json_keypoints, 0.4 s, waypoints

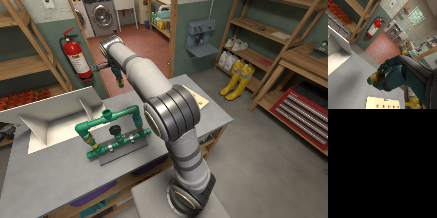R 571 68 1123, 1 0 -100, 99 -14 1, 25, tips 12 20 105, 21 57 105, 4 58 105. Base. Camera 9 123 1512, 58 -30 -75, -46 -89 0
{"arm": {"points": [569.6, 68.2, 1243.1, 548.5, 71.3, 1122.9, 592.6, 65.0, 1123.3], "thumb": [12.4, 20.1, 104.6], "index": [20.8, 56.6, 105.1], "middle": [4.5, 57.9, 105.1]}, "base": [0.0, 0.0, 0.000]}

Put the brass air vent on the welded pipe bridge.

{"arm": {"points": [498.9, 154.8, 1313.1, 484.3, 157.3, 1193.1, 513.8, 152.5, 1193.2], "thumb": [14.6, 38.8, 98.9], "index": [19.1, 46.5, 102.3], "middle": [4.4, 48.5, 102.0]}, "base": [0.1, 0.0, 0.000]}
